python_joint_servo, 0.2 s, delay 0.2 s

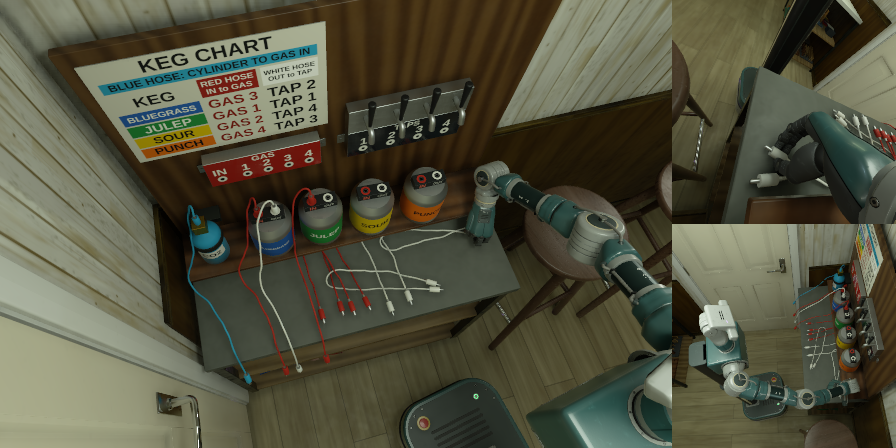R joints 58 21 -77 31 -89 89 38, 548 -208 776, 9 -8 -99, -85 51 -12, 10, tips 15 34 124, 24 59 125, 7 59 125, -10 41 57, -21 40 52. Torso joints 790. Base. Camera 210 422 2057, 39 -18 -91, -41 -91 0
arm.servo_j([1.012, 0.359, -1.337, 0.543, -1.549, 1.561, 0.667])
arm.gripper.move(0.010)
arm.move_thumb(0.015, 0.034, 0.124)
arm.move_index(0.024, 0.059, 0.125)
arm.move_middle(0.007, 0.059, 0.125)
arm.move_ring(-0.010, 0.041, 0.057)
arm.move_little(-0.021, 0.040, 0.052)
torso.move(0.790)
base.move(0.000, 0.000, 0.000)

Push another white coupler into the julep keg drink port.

arm.servo_j([1.047, 0.510, -1.321, 0.885, -1.526, 1.629, 0.771])
arm.gripper.move(0.000)
arm.move_thumb(0.018, 0.062, 0.112)
arm.move_index(0.022, 0.046, 0.120)
arm.move_middle(0.006, 0.047, 0.119)
arm.move_ring(-0.011, 0.042, 0.056)
